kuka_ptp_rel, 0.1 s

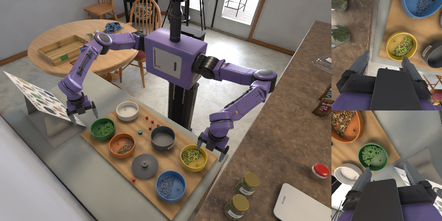R joints 112 10 57 48 -22 -102 1, 648 -127 155, 0 1 -100, 87 -50 -1, 94. L joints 157 74 25 99 -40 -109 50, 460 460 154, 0 0 -100, 0 -100 0, 94. Torso joints 749. Base. Camera 930 533 878, -57 -38 -73, -57 82 2

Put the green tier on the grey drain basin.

; hold
